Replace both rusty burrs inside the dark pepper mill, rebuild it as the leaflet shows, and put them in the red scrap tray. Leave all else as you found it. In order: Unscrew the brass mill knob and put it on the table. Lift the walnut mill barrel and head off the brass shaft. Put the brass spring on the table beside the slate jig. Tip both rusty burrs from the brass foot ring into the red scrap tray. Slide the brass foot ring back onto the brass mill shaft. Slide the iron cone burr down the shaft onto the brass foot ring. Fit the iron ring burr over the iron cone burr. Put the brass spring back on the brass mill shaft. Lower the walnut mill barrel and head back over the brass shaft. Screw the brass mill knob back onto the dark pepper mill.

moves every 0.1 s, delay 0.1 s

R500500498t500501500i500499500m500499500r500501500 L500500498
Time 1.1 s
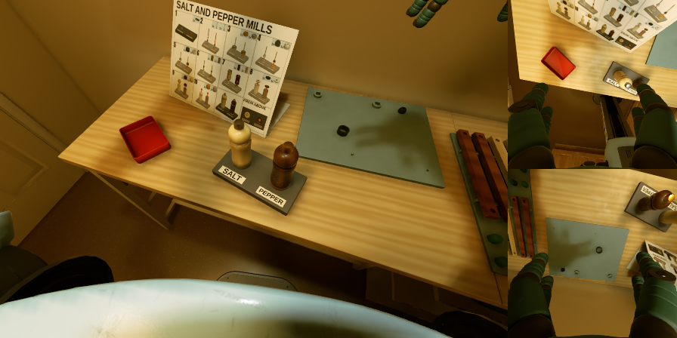C558 R580530338500600500401500513112t519434631i519566631m481566631r481434631e600509272 L460524355500600500599500487112t519566631i519434631m481434631r481566631e427504295

R499502496t500512500i500488500m500488500r500512500
R497506492e505498493
R495513485t500511500i500489500m500489500r500511500e511496485
R492521476t500511499i500490499m500490499r500510499e518497478
R492524474t500511500i500489500m500489500r500511500e520502479 L499499498
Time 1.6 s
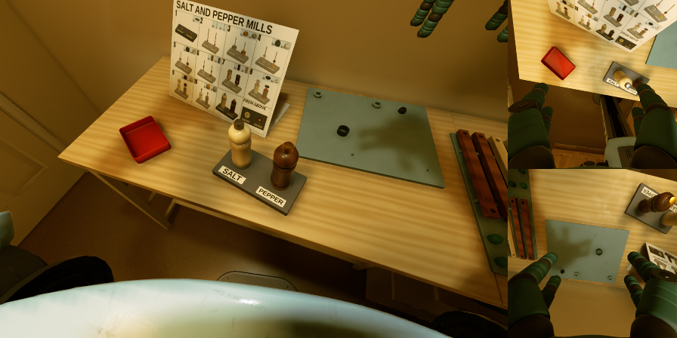C558 R579533335500600500401500513090t519447631i519553632m481553632r481447632e602509269 L461524354500600500599500487112t519566631i519434631m481434631r481566631e427504295

R493520478t500510500i500489500m500489500r500511500
R496513486t500504500i500494500m500494500r500506500
R497506493t500512499i500481499m500481499r500519499
Rt500503500i500495500m500495500r500505500
Rt500511499i500483498m500483498r500517498
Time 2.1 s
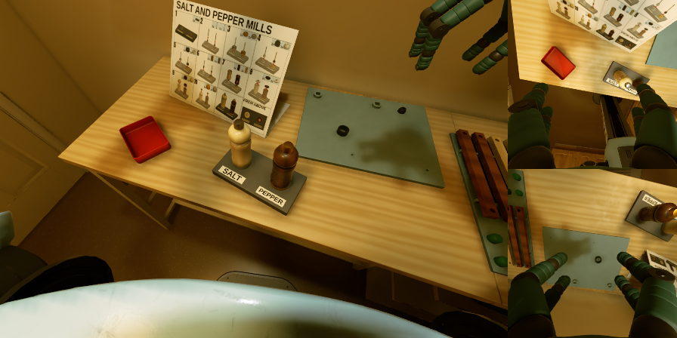C558 R577540328500600500401500513055t519464631i519535631m481535631r481465631e608510263 L460524355500600500599500487112t519566631i519434631m481434631r481566631e427504295

Rt500495500i500506500m500506500r500494500
Rt500495500
hold
hold
R500499498
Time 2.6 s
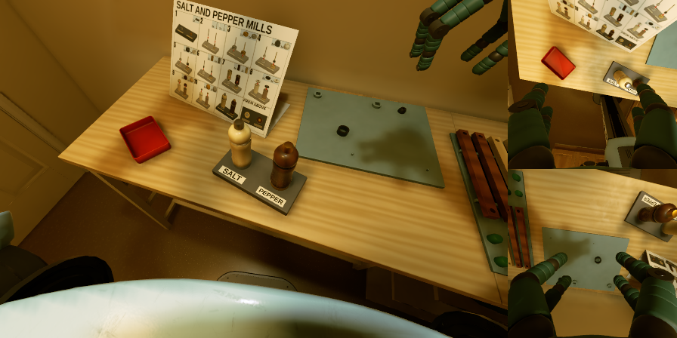C558 R577540328500600500401500513063t519459631i519539631m481539631r481461631e608510263 L460524355500600500599500487112t519566631i519434631m481434631r481566631e427504295

hold
Ri500501500m500501500r500499500
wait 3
L500500499
R499500498e501497501 Le498497501
Re503494500 Le494494501
Re504491500 L499501498e491491501
Re505489500 Le489489501
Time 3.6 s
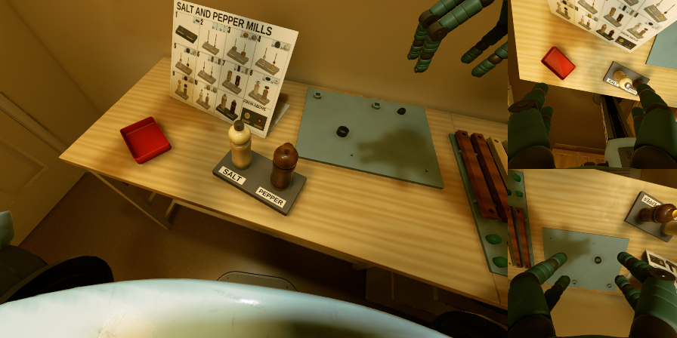C558 R577542328500600500401500513065t519459631i519541631m481541631r481459631e610510262 L461526355500600500599500487112t519566631i519434631m481434631r481566631e425504295

R500500499e505487500 Le489487502
Re506485500 Le488485502
Re506484500 Le489484502
Re506484500 Le489484502
Re505484500 Le490484502
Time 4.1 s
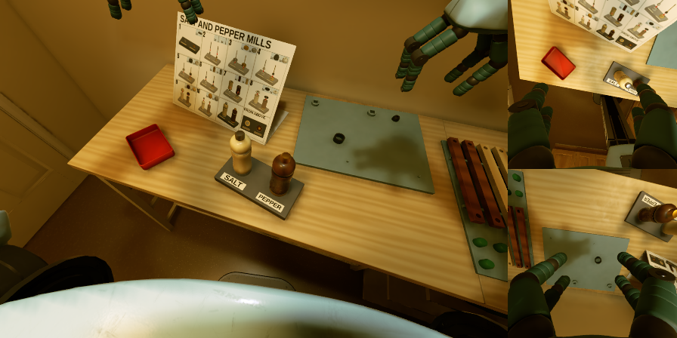C558 R577551328500600500401500512065t519459631i519541631m481541631r481459631e612513262 L460536355500600500599500487112t519566631i519434631m481434631r481566631e419507295

Re505484501 Le491484502
Re504484501 L499499499e492485502
Re504486501 Le494486502
Re503488501 Le495488502
Re502490501 L500499498e497491502
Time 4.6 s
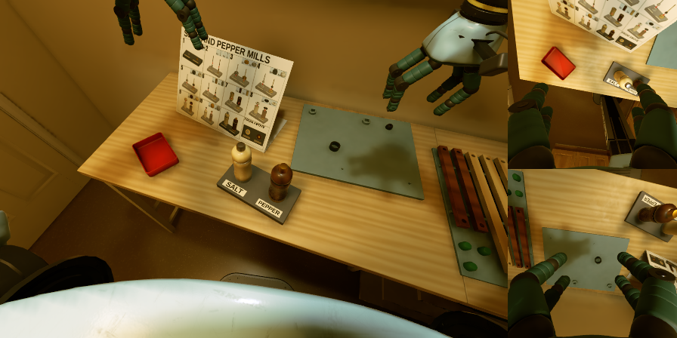C558 R577562328500600500401500513065t519459631i519541631m481541631r481459631e614517262 L460546355500600500599500487112t519566631i519434631m481434631r481566631e415511295

R499498499 Le498494502
hold
hold
hold
hold
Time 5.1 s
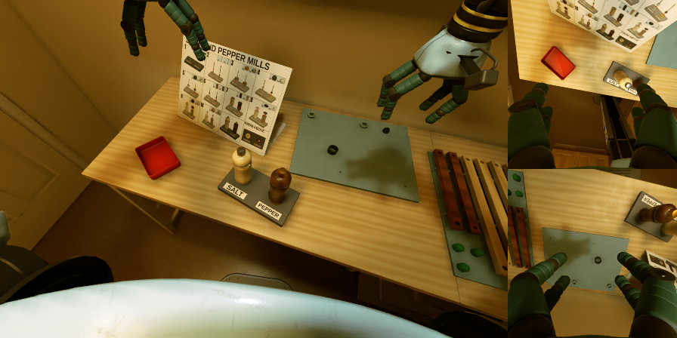C558 R577565328500600500401500513065t519459631i519541631m481541631r481459631e615518262 L460549354500600500599500487112t519566631i519434631m481434631r481566631e414513296

R498500498500500501500
R488504498500499507500
R472511496500499517500
R452514494500499530500 L500499499
R434511491499502544500
R423499489498506556500
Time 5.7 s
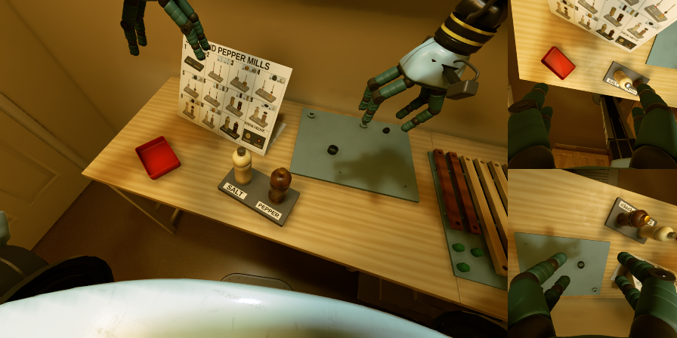C558 R565569327477597499403477511066t519459631i519541631m481541631r481459631e617522262 L461549355500600500599500487112t519566631i519434631m481434631r481566631e415513296

R422480491495514565500e520544487
R434459498492524571500e521549480
R459443510487535573500e521548470
R492439525481545572500e519542462
R528450538474553566500e516535454 Le502500501
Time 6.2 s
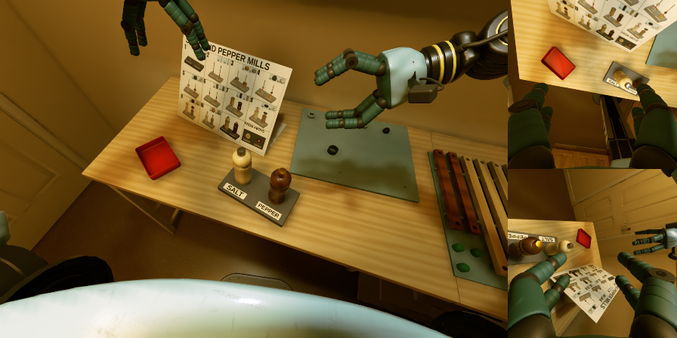C558 R535554327408536514471413539066t519459631i519541631m481541631r481459631e625539255 L461549355500600500599500487112t519566631i519434631m481434631r481566631e415513296

R558474544466557558500e511526450
R578505541460558548500e508515449
R584535529455556537500e505505452
R580558513452551527500e502497456
R570570495452545519500e500492463
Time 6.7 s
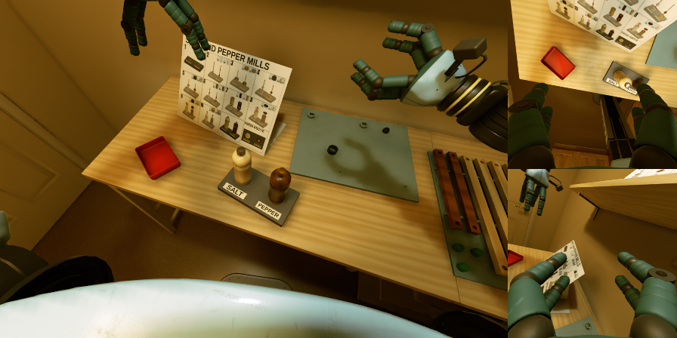C558 R565553346445503584578466552066t519459631i519541631m481541631r481459631e630548231 L461549355500600500599500487112t519566631i519434631m481434631r481566631e414512296

R556572480455537513500e499486470 Le502498501
R541566470461529508500
R527554469468521504500
R517537475477514501500
R508520485487507500500
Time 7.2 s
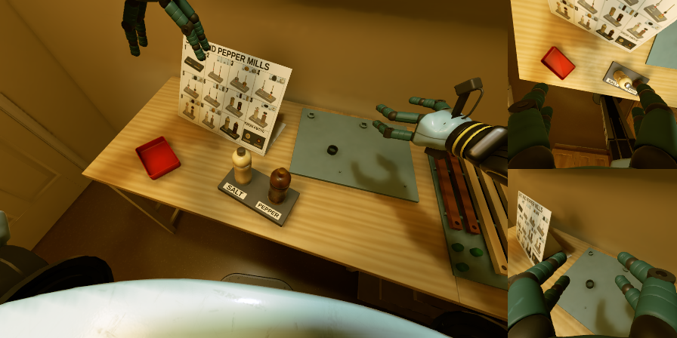C558 R584579337478543587597498525066t519459631i519541631m481541631r481459631e629544222 L461550355500600500599500487112t519566631i519434631m481434631r481566631e415512296

hold
hold
hold
hold
R492501495500497500500 L500502496500504500500t500492500i500508500m500508500r500492500
R482504492501492501500 L503505493500510500500t500488500i500512500m500512500r500488500
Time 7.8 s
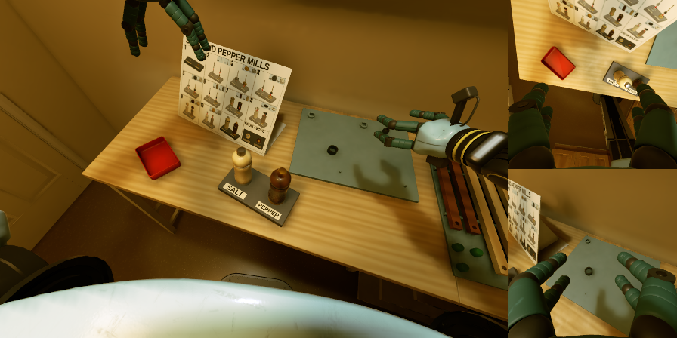C558 R585583335481550585598500522066t519459631i519541631m481541631r481459631e629543220 L461550355500600500599500487112t519566631i519434631m481434631r481566631e415512296

R465508485502483501500 L507512487500520500500t500489500i500512500m500512500r500488500
R450510479502476502500 L510517482500530500500t500489500i500511500m500511500r500489500
R440510475503471503500 L514524476500540500500t500489500i500511500m500511500r500489500
R434509474503468503500 L517528472500548500500t500489500i500511500m500511500r500489500
R432507474503467503500 L519531469500552499500t500489500i500511500m500511500r500489500
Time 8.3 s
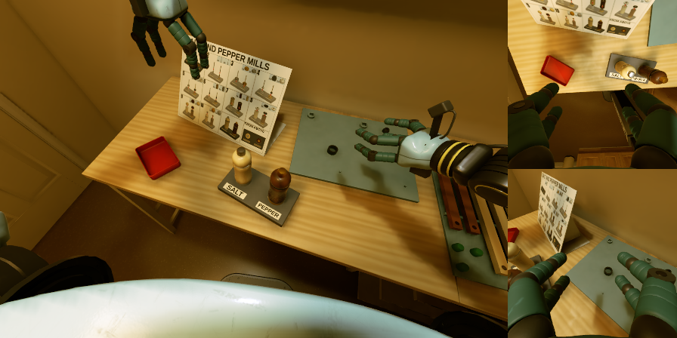C558 R569586328459548578589501546066t519459631i519541631m481541631r481459631e629543221 L464555349499600500590501456083t519549631i519450631m481450631r481550631e411515296

R431504474503467504500 L520532469499554499500t500489500i500511500m500511500r500489500
R430501473503467504500 L520532468499554500500t500489500i500511500m500511500r500489500e495512503
R430498473503466504500 L520532468499554500500t500488500i500511500m500511500r500489500e497511503
R431495473503467504500 L520532468499554500500t500489500i500512500m500512500r500488500e498511504
R435493475503468504500 L520532468499554499500t500494500i500506500m500506500r500494500e500512506
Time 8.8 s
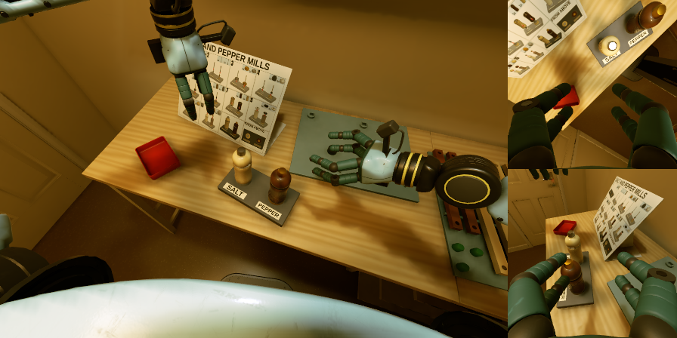C558 R539588317425542551557502582066t519459631i519541631m481541631r481459631e630552231 L473569336499600501530501404050t519532631i519466632m481466632r481534632e408520296

R447492480503475503500e487538537 L519532469499554499500t500497500i500506500m500506500r500494500e502512507
R462494485502482502500 L519531469499553499500t500496499i500505499m500505499r500495499
R479496491501490501500 L518528472500548499500t500493498i500510497m500510497r500490497
L516524474500541500500t500500499i500502500m500502500r500498500
L512518481500531500500t500502500
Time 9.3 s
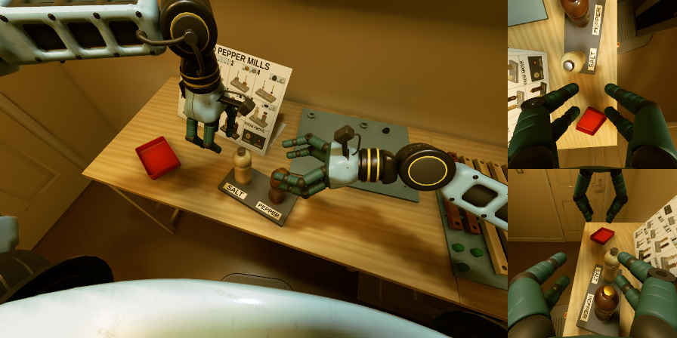C558 R519586308411538524527500596066t519459631i519541631m481541631r481459631e626566245 L482583323500600501451500413030t519522631i519476631m481476631r481524631e409525299

L507512487500520500500i500497501m500497501r500503501
L503506493499511499500
hold
hold
hold
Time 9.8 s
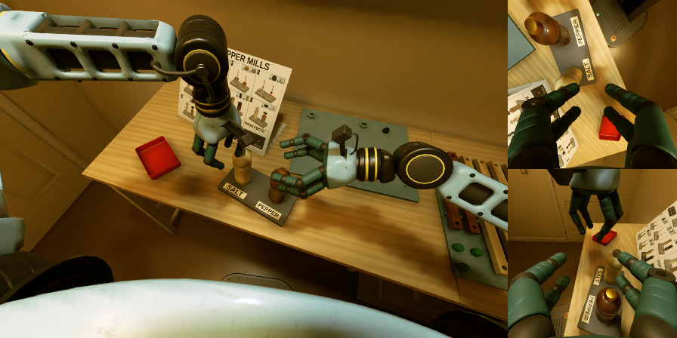C558 R518585308410538523525500597066t519459631i519541631m481541631r481459631e625567245 L485589318500600500427500432032t519524631i519476631m481476631r481524631e411528301

hold
hold
hold
L499499498
hold
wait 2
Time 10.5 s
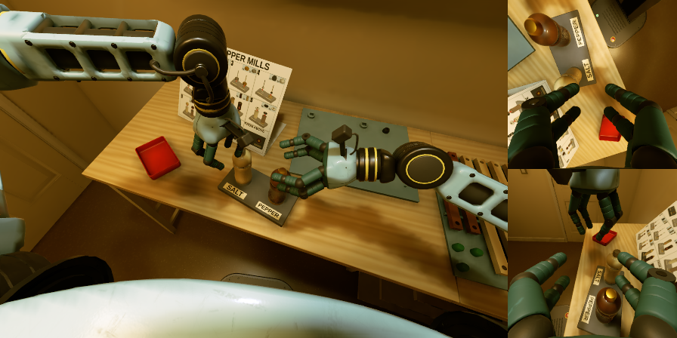C558 R518585308410538523525500597066t519459631i519541631m481541631r481459631e625567245 L485589318500600500427500432033t519524631i519475631m481475631r481525631e410528301

B500499500
B501492500
B503478500
B506464501
B508455501
B508452501
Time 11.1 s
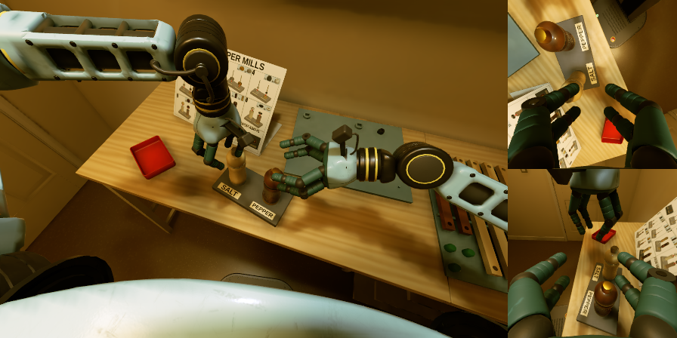C558 R519585308410538523525500597066t519459631i519541631m481541631r481459631e631567245 L486589318501600500427501432033t519524631i519475631m481475631r481525631e416528302

B507455500
B505464500
B503477501
hold
hold
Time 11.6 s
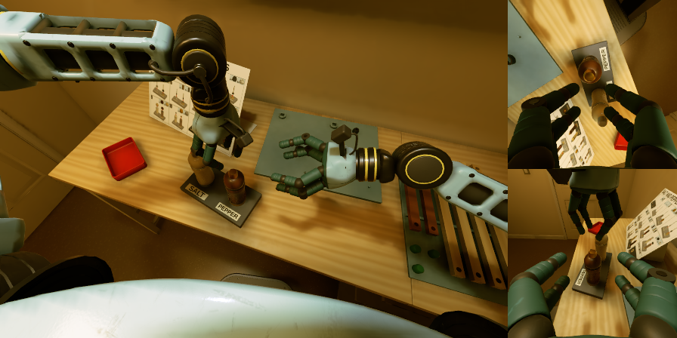C558 R517585308410537523525501597066t519459631i519541631m481541631r481459631e623567246 L484588318500600500427500432033t519524631i519475631m481475631r481525631e407528301

hold
hold
hold
hold
hold
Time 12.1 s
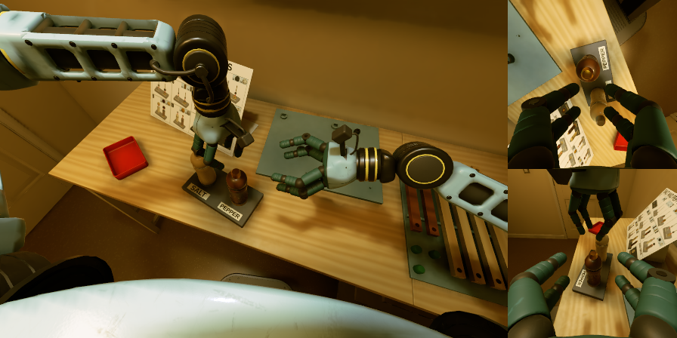C558 R518585308410538523525500597066t519459631i519541631m481541631r481459631e626567245 L485589318500600500427500432033t519524631i519475631m481475631r481525631e411528301

hold
hold
hold
hold
hold
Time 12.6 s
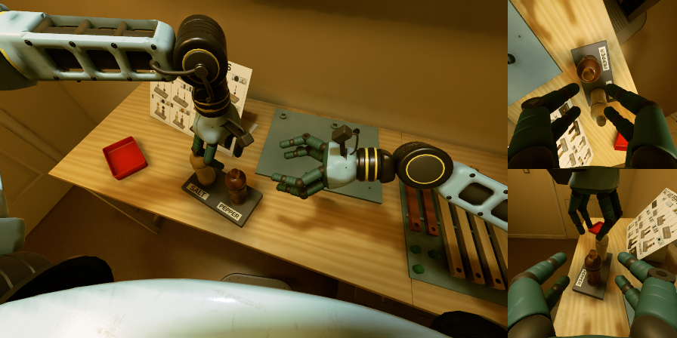C558 R518585308410538523525500597066t519459631i519541631m481541631r481459631e626567245 L485589318500600500427500432033t519524631i519475631m481475631r481525631e411528301

R500506499
R500514499
R500528499
R501540499
R502549499
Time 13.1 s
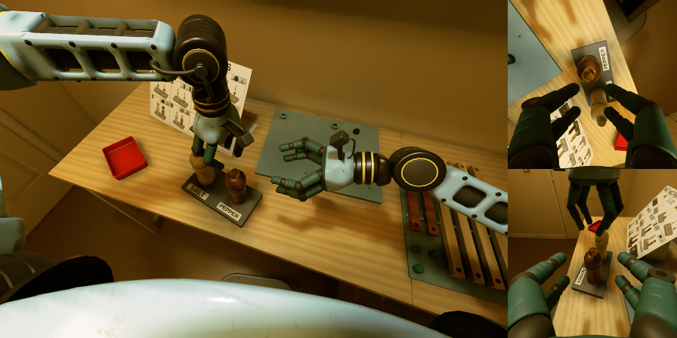C558 R518590308410537523525500597066t519459631i519541631m481541631r481459631e625568245 L485589318500600500427500432033t519524631i519475631m481475631r481525631e411528301

R502550499
R502541498
R501528498
R501515499
hold
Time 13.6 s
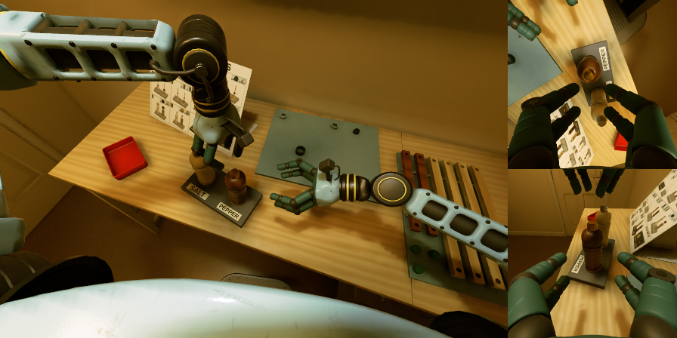C558 R519609308410537523525500597066t519459631i519541631m481541631r481459631e622576242 L485589318500600500427500432033t519524631i519475631m481475631r481525631e410528301

hold
hold
hold
L501503500500504500500
L502508501500510500500
L505517503500519500500
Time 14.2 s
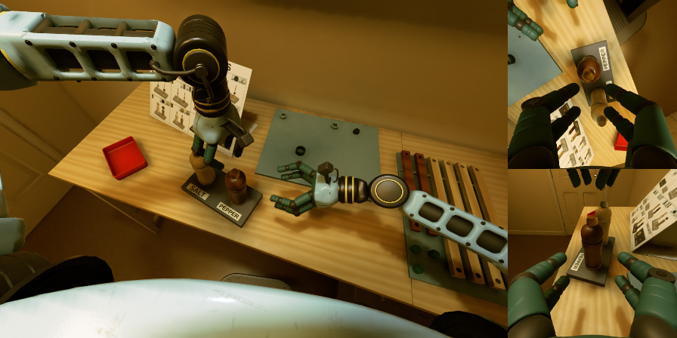C558 R519610308410538523525500597066t519459631i519541631m481541631r481459631e622576243 L486589318500600500425500434033t519524631i519475631m481475631r481525631e411529302

L507524504500526500500
L507529503500525500500
L505530502500519500500
L503527500501511500500
L501522500501505499500t500495501i500506500m500506500r500494500
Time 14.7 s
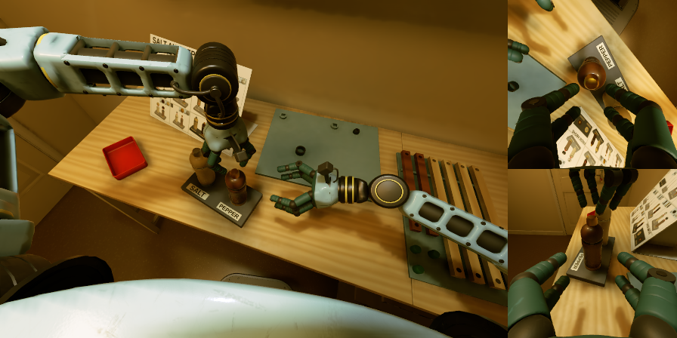C558 R519610308410538523525500597066t519459631i519541631m481541631r481459631e622576242 L488599320500600499409499459033t519524631i519475631m481475631r481525631e414534305

L499513499t500499500i500504499m500504499r500496499
Lt500491497i500516495m500516495r500484495
Lt500495500i500505500m500505500r500495500
Lt500497501i500499501
Lt500502501i500499501m500498502r500502502
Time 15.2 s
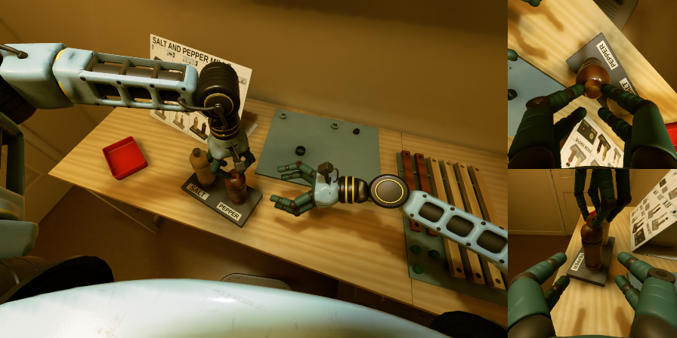C558 R519610308410538523525500597066t519459631i519541631m481541631r481459631e622576242 L488605320500600500407500463020t519519630i519483630m481486629r481514629e414536305

Lt500493497i500515495m500511496r500489496
R499500499 L500500499t500484493i500527488m500524488r500476488
Lt500481491i500530484m500527485r500473485
Lt500483492i500527486m500517490r500483490
Lt500482492i500527486m500516491r500484491
Lt500483493i500526487m500515492r500485492
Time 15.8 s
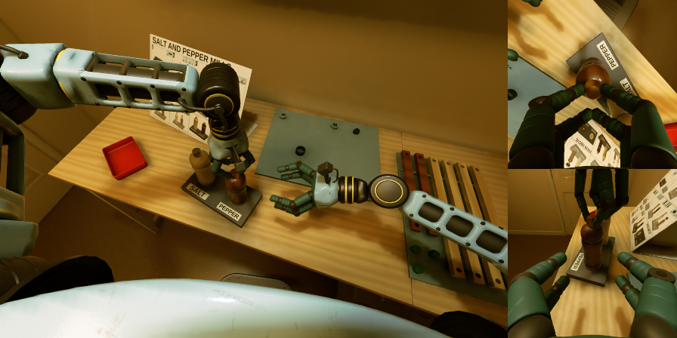C558 R519610308410538523525500597066t519459631i519541631m481541631r481459631e622576242 L488605320501600500407501463017t519517630i519484630m481495627r481505627e414536305

hold
Lt500484494i500526488m500514493r500486493
Li500525488
Lt500485494
L498499498500496500500i500524489m500513493r500487493
L496499497500476500500t500485495m500512494r500488494e497496498
L492499495500452500500e495494496
L491499492500435500500t500486495i500523490e495495496
L492499489500429500500i500522490m500511494r500489494e494496496
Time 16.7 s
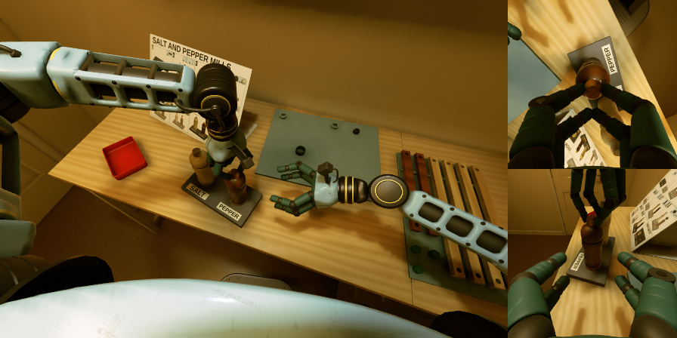C558 R519610308410538523525500597066t519459631i519541631m481541631r481459631e622576242 L487605319501600500426501433017t519517630i519484630m481494627r481506627e413535305

L495499488500428500500t500487495i500521491m500510495r500490495e496496497
L497499487500427500500t500488495e498496498
L500499487499427500500t500488496i500520492m500509496r500491496e500495499
L502499487499427499500e503496500
L505499488500427499500i500519492e505494501
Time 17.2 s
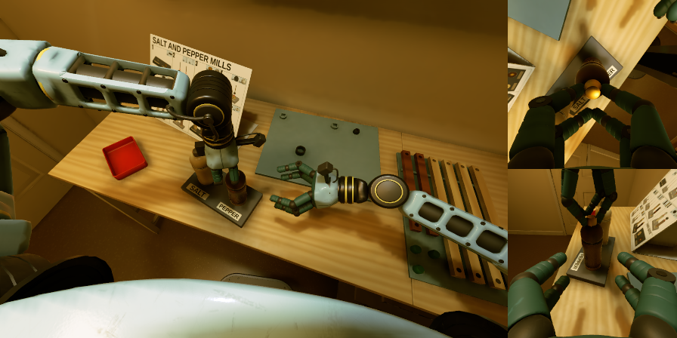C558 R519610308410538523525500597066t519459631i519541631m481541631r481459631e622576243 L486605314500600500526500403017t518517630i519484631m481494627r481506627e412533303

L507499489500427500500t500489496m500508496r500492496
L509499491500427500500i500518492
L510499493500427500500i500518493m500507497r500493497
L511499496500427500500t500490497i500517493e514495505
L512499499500427500500m500506497r500494497e514493505
